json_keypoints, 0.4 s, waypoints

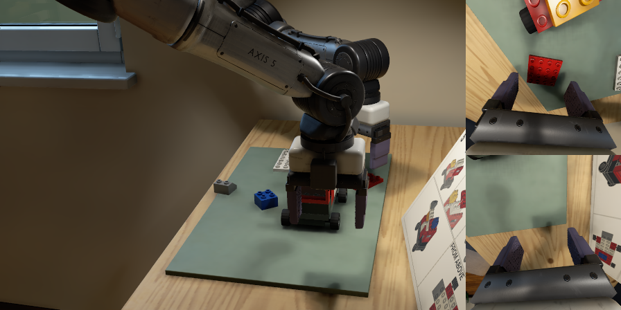R 561 -202 112, 0 0 -100, 97 23 0, 77. L 504 118 67, 0 0 -100, -92 39 0, 80. Base. Camera 842 -959 537, -45 81 -38, 88 47 -6
{"right": {"points": [561.0, -202.2, 232.0, 513.7, -213.0, 112.0, 608.3, -191.1, 112.1]}, "left": {"points": [504.6, 118.0, 186.7, 458.5, 137.2, 66.8, 550.2, 98.0, 66.7]}, "base": [0.0, 0.0, 0.000]}

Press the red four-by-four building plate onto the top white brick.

{"right": {"points": [560.7, -202.0, 231.9, 513.5, -212.8, 111.9, 608.0, -190.9, 112.0]}, "left": {"points": [505.4, 118.1, 161.8, 459.4, 137.3, 41.9, 551.1, 98.2, 41.8]}, "base": [0.1, 0.0, 0.000]}
